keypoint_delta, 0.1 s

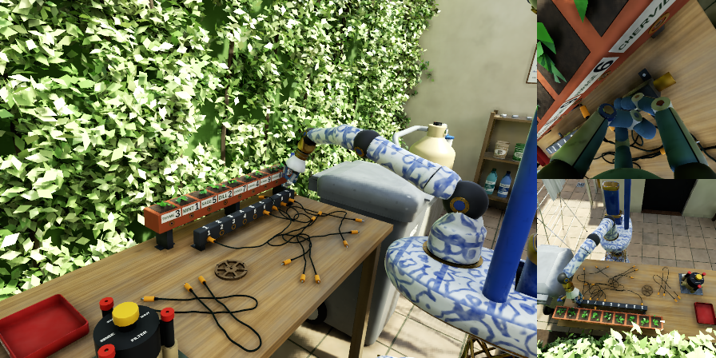R 96 509 1415, -38 92 8, 86 39 -32, 12, tips 0 29 102, -3 1 137, -10 -6 141. Base. Camera 602, 1 32 95, 100 -4 0

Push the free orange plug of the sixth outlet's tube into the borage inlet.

R504500496494497502512504495t500500500i486493487m519501490 B500500500
